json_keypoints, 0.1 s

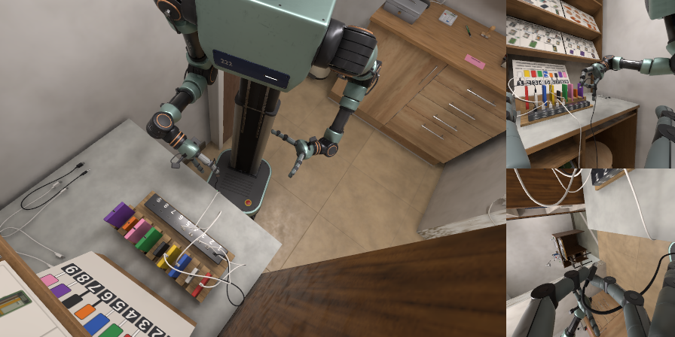R 341 -27 1060, 15 85 -50, -23 -46 -86, 47, tips 0 -10 145, 12 104 128, -12 6 143. L 165 170 1047, 56 -80 20, -81 -58 -5, 126, tips 0 96 132, 12 -103 128, -12 -103 128. Base. Camera 666 128 1848, -44 -3 -90, -32 94 12
{"right": {"points": [322.9, -129.6, 1120.2, 348.6, -11.7, 1089.1, 332.8, -42.8, 1031.4], "thumb": [0.0, -9.7, 144.6], "index": [11.5, 103.6, 128.2], "middle": [-11.5, 5.9, 142.9]}, "left": {"points": [97.6, 266.8, 1023.0, 105.3, 128.1, 1043.7, 224.3, 212.7, 1050.5], "thumb": [0.0, 96.1, 132.4], "index": [11.5, -103.3, 128.0], "middle": [-11.5, -103.3, 128.0]}, "base": [0.0, 0.0, 0.000]}

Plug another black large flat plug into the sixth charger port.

{"right": {"points": [345.3, -133.2, 1085.3, 381.9, -29.2, 1031.0, 357.5, -54.3, 991.9], "thumb": [0.0, 2.3, 139.1], "index": [11.5, 103.6, 128.3], "middle": [-11.5, -9.3, 135.4]}, "left": {"points": [97.4, 267.1, 1023.2, 105.1, 128.3, 1043.7, 224.0, 212.9, 1050.5], "thumb": [0.0, 96.0, 132.5], "index": [11.5, -103.4, 127.9], "middle": [-11.5, -103.4, 127.9]}, "base": [0.0, 0.1, 0.000]}
